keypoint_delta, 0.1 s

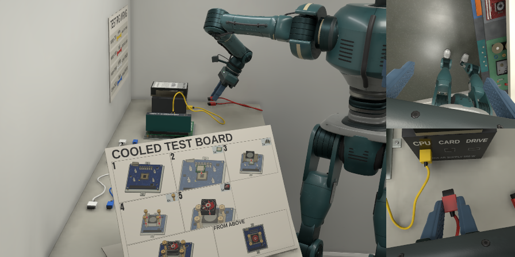R 108 597 2145, -51 86 1, -13 -9 99, 21. L 560 325 1325, 0 100 0, -87 0 49, 110. Base. Camera 678, 1 33 95, 100 -3 0

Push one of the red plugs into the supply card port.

R464521502481490522492496481 L500500500 B500500500
